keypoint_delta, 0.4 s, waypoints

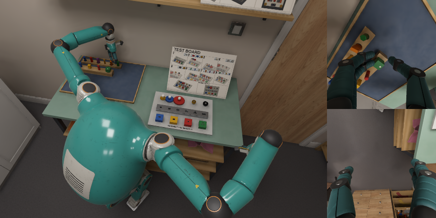R 400 811 313, 0 100 0, 17 0 99, 126, tips 0 -75 146, 12 74 147, -12 74 147. L -300 896 1085, 1 100 -1, 49 -1 -87, 30, tips 0 24 145, 12 -23 147, -12 -23 146. Base. Camera 1824, 4 80 60, 100 -5 0

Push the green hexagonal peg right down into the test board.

R500500500i500500500m500500500 L507531561494500512504499494t500496500i500504500m500503500
